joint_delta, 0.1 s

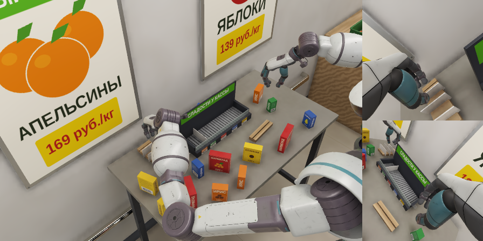R joints 69 74 -52 118 75 -62 14, 620 -330 263, 0 0 -100, 88 47 0, 24, tips 21 36 153, 34 80 155, 9 80 154. L joints 67 37 -52 87 31 -70 36, 860 232 122, 8 12 -99, -100 4 -7, 25, tips 21 -35 153, 34 -81 155, 9 -80 155. Torso joints 539. Base. Camera -105 829 1338, 55 -44 -70, -66 -75 -5

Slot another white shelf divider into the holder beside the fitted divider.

R501501501502501500501501t500499500i500500500m500500500 L502478495455456495539501t500501500i500500500m500500500 B500500500
